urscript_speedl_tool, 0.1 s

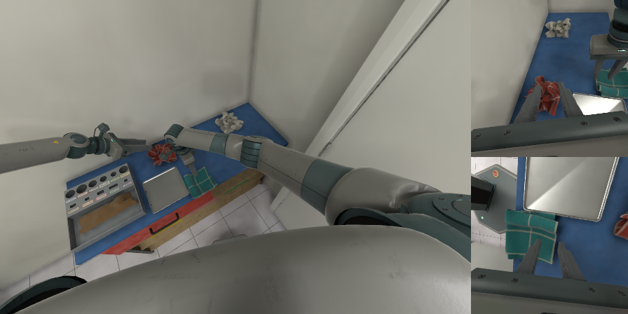R -217 778 395, 7 99 -12, -53 14 83, 40. L -425 649 467, 47 71 53, 75 -1 -66, 40. Base. Head -12 58. Camera 1608, 0 85 53, 100 0 0

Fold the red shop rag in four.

speedl(in_tool([-0.034, -0.029, -0.119, -0.57, -0.01, 0.09]), a=5) # right
rq_move(176) # right
speedl(in_tool([0.003, 0.002, 0.001, 0.00, 0.00, 0.00]), a=5) # left
rq_move(175) # left
set_base([0.000, 0.000, 0.00])
set_head([0.00, 0.00])
